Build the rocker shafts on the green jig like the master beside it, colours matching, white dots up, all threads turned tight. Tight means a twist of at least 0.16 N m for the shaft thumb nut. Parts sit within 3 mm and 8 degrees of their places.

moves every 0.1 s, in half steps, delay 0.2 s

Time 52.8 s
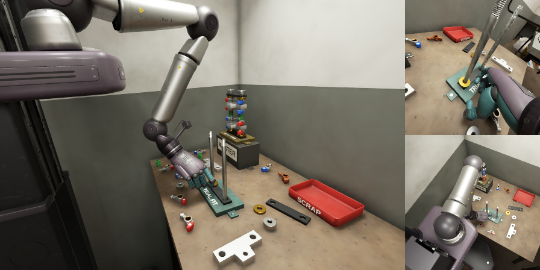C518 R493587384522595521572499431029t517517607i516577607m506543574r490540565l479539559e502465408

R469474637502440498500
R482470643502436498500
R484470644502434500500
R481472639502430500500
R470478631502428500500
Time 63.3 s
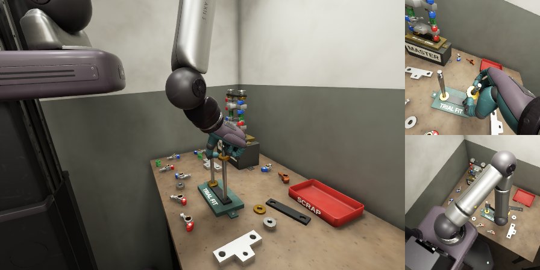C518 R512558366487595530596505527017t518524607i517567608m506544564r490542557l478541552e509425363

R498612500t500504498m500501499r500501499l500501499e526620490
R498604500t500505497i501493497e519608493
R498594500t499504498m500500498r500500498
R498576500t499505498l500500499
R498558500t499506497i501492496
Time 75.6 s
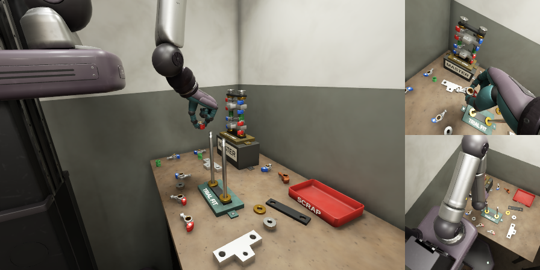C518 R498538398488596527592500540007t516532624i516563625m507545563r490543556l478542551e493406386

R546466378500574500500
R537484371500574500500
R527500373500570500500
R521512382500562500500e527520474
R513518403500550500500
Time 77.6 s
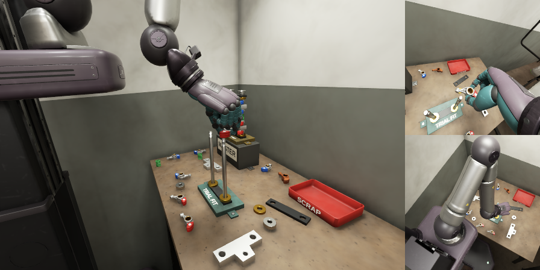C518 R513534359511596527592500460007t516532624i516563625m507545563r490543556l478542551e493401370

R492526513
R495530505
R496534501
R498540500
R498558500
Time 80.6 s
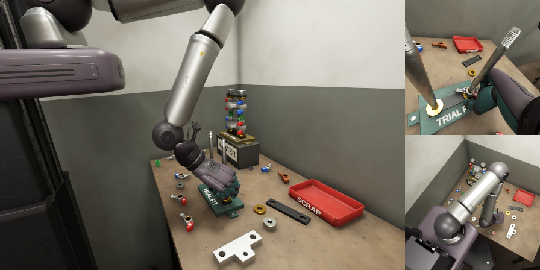C518 R511583363512595527592500461023t516521624i515574625m507543570r490541560l478541554e515458375

R498490498500498500500r500499505l500500502
R496476497
R492468488500486500500l501500501
R484472477502470498500l501500501
R474482465504452499500e504516478
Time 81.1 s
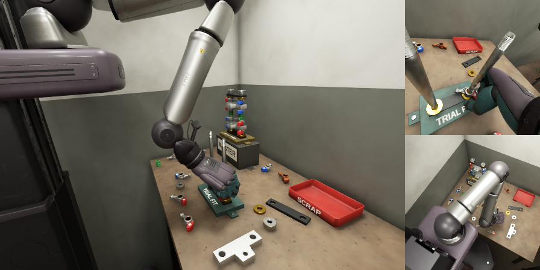C518 R511581363512595528592500462023t516520624i515574625m507543574r490540566l478539558e515457375

R467492457504440499500
R461498456506432499500
R457500458506428501500l500500501
R451500469506426501500
R447498488506426501500
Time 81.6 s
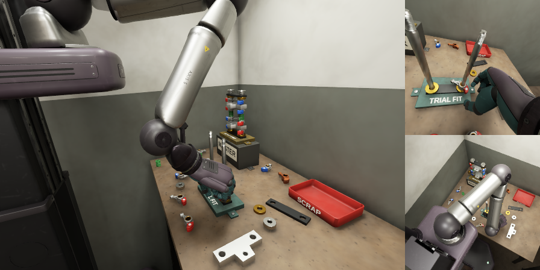C518 R505578356502595532600499497023t516520624i515574625m507543574r490540566l479540559e516459371

R440496516506424501500
R435494545504424503500e489530559
R430492573504426503500e483522582
R427490599504432503500e477506604
R426488617504438503500e469492614
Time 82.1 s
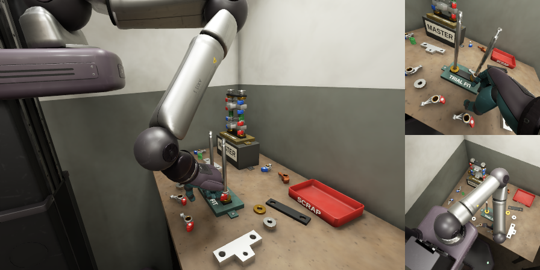C518 R494578358484594531588500547023t516520624i515574625m507543574r490540566l479540560e515468373

R428488629504444503500e460482621
R429488636504448503500e453466628
R432488640502450502500e440458629
R436488643502452502500e433452624
R439490646502452502500e424440618
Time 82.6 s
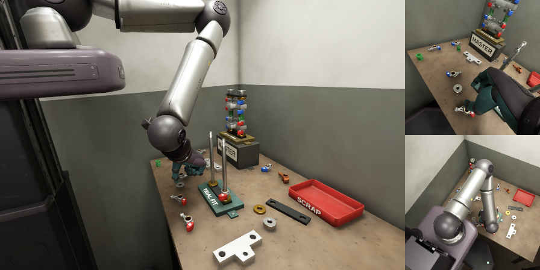C518 R479575381471593523562500579023t516520624i515574625m507543574r490540566l479540560e509466395

R443490646504452503500e417438609
R449492647503450505500e408436603
R455494648501450504500e406432591
R465496652502450502500e407436579
R472500654502450502500e413448564
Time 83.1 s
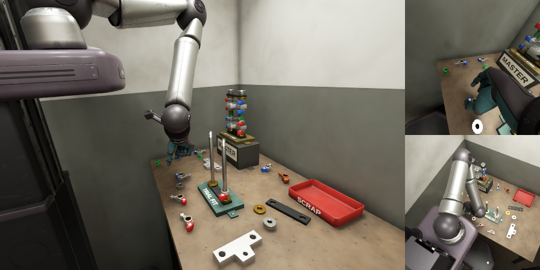C518 R468574410462592513532500595023t516520624i515574625m507543574r490540566l479540560e494455419

R483506653502448502500e421466553
R489516642500452502500e433486545
R492528623500458502500e447510537
R496536593500468500500
R498538559500480500500
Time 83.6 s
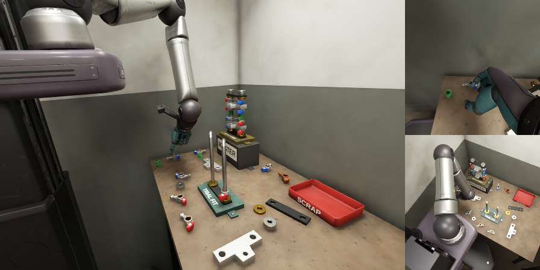C518 R463575440458591499498500600023t516520624i515574625m507543574r490540566l479540560e477446432

R499530530
R498520512
hold
hold
hold
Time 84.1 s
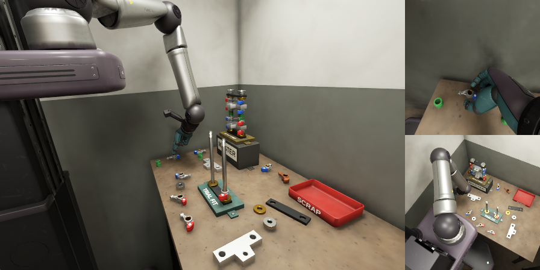C518 R462582450458591494486500599023t516520624i515574625m507543574r490540566l479540560e472451436

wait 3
R499508504
R498520510
R498532512502500500500
R498538512
R499536506
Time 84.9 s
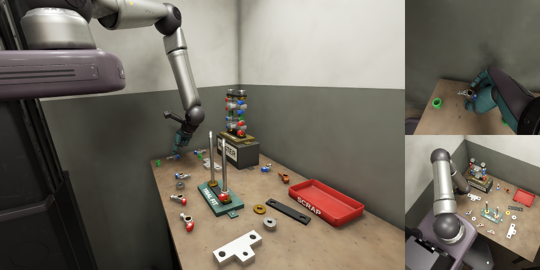C518 R462583451458591494486500599023t516520624i515574625m507543574r490540566l479540560e472453436

R499528504
R500518500
hold
hold
hold
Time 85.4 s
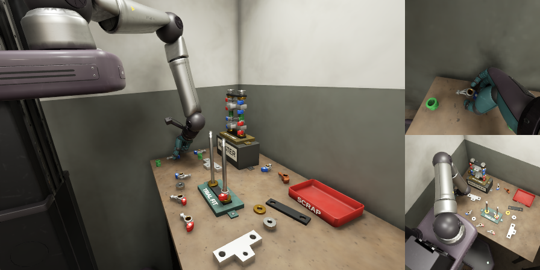C518 R462590453458591494486500599023t516520624i515574625m507543574r490540566l479540560e473459436

hold
Rt499511500i500488500
hold
Rt500511500i501488500
Rt500503500i500496500
Ri501496499
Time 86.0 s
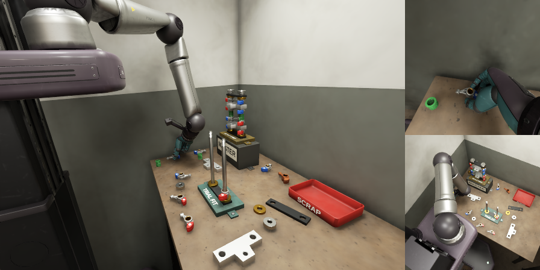C518 R462590453458591495486500599010t515529624i515564626m507543574r490540566l479540560e473460436

Rt501507498i502490497m500500498r500501498l500500498
Rt502514495i503484494m500500497r500500497
Rt502516495i502484494m500500497l501500497
R498490498t502517495i502483494m500500497r500500497
R498472498m500500497r500500497l501501498
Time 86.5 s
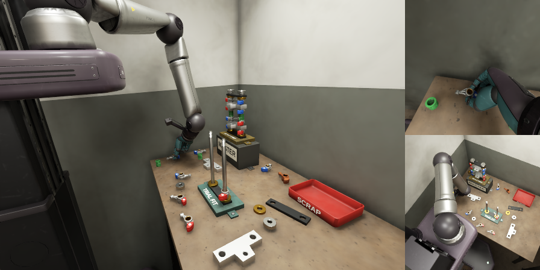C518 R462590453458591495486500599008t515530624i516562625m507544572r490541565l478540558e473460436

R505456493500512500500m500500497r500500497l501500498
R517446487500530500500m500500497r500500497l500500498
R530442479500552500500e522442482
R537444474500566500500m500500497r500501497l500500498e524442478
R539444473500574500500e523450476
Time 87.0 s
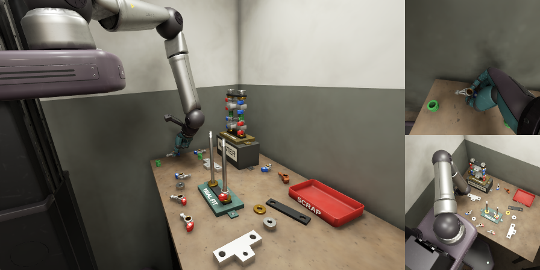C518 R464584452458591498495500600008t515530624i515561625m507544567r490540560l479540555e475452434

R542448471500578500500m500500497r500501498l500501498e520448477
R542448471500580500500e516452478
R542450469500580500500m500501498r499501498e509456483
R540450469500580500500
R540452469500580500500r500501499l500501499
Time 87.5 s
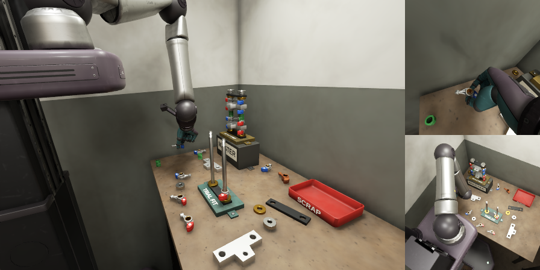C518 R471574449462591517541500591008t515530624i515561625m507544564r490541557l478541552e478444431

R538450468500580500500
R537452466500578500500e485456495
R533450463500578500500e476454498
R531450461500578500500
R528450458500578500500
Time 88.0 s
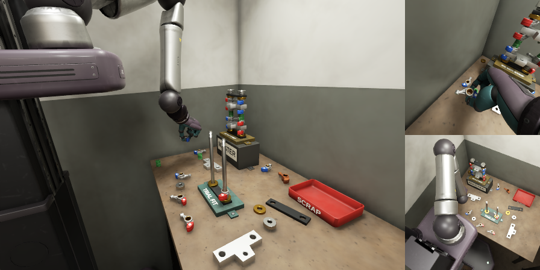C518 R480565444476590535583500556008t515530624i515561625m507545563r490542556l478542551e478435428

R527452454500578500500
R525452452498578500500
R521452449498578500500
R518450444500578500500
R517450442500576500500
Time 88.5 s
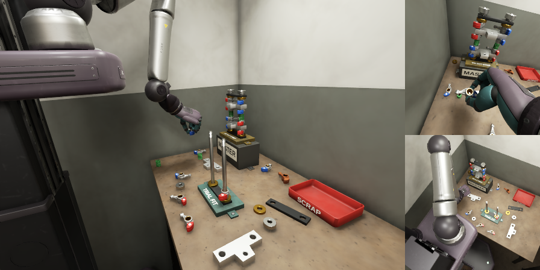C518 R487555436497590542600500506008t515530624i515561625m507545563r490542556l478542551e473425427

R515450438500576500500
R514450435500576500500
R510450431500576500500
R509452426500578500500
R508452422500578500500
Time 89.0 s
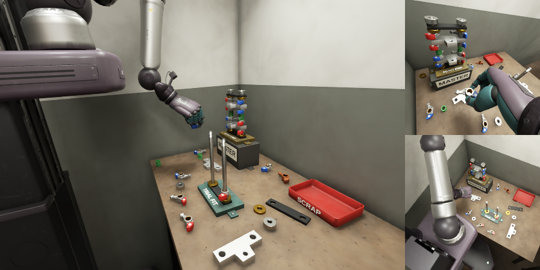C518 R492545425519590538589500455008t515530624i515561625m507545563r490542556l478542551e467414423

R508452422500578500500
R508454420500578502500
R508456420500580502500
R508460422500580500500
R510466423500582500500
